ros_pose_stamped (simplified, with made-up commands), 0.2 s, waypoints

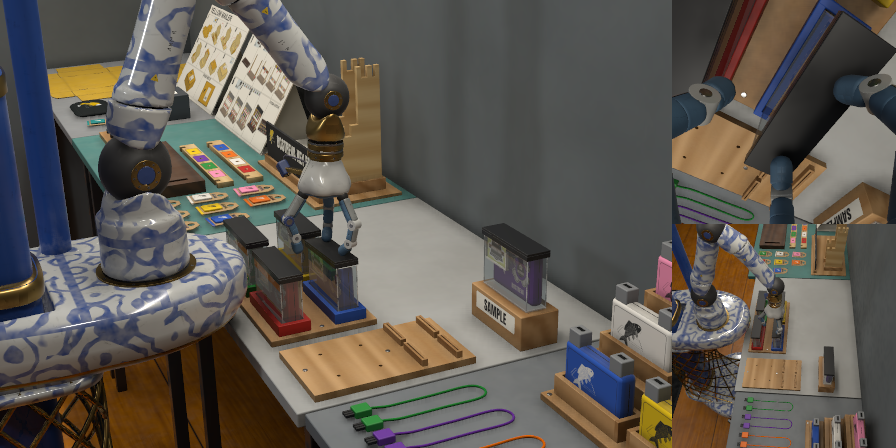R 358 -17 132, -8 -2 -100, 100 0 -8, 73, tips 0 -45 147, 40 22 146, -39 20 144. Base. Camera -230 -1540 780, 35 87 -35, 92 -39 -4
pose: {position: {x: 0.3581, y: -0.0171, z: 0.1320}, orientation: {x: -0.707, y: -0.706, z: 0.034, w: 0.021}}
gripper: {position: 0.0731}
thumb: {thumb_x: 0.0000, thumb_y: -0.0447, thumb_z: 0.1465}
index: {index_x: 0.0397, index_y: 0.0224, index_z: 0.1464}
middle: {middle_x: -0.0385, middle_y: 0.0197, middle_z: 0.1436}
base: {forward: 0.0000, left: 0.0000, turn_left: 0.000}

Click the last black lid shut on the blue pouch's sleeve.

pose: {position: {x: 0.3553, y: -0.0160, z: 0.1348}, orientation: {x: -0.707, y: -0.706, z: 0.035, w: 0.034}}
gripper: {position: 0.0754}
thumb: {thumb_x: 0.0000, thumb_y: -0.0453, thumb_z: 0.1465}
index: {index_x: 0.0390, index_y: 0.0228, index_z: 0.1468}
middle: {middle_x: -0.0394, middle_y: 0.0267, middle_z: 0.1495}
base: {forward: 0.0001, left: 0.0001, turn_left: 0.000}
